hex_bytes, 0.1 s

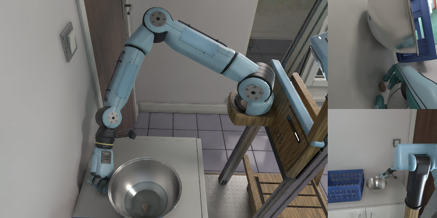R -223 805 535, -46 87 -19, 37 0 -93, 22, tips 17 21 106, 17 73 107, 6 43 74, -10 40 66, -22 39 60. Camera 1604, 0 65 76, 100 -1 0

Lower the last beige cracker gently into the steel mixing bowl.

800800800800800800C3A800800800800800800800800800800800800800800800
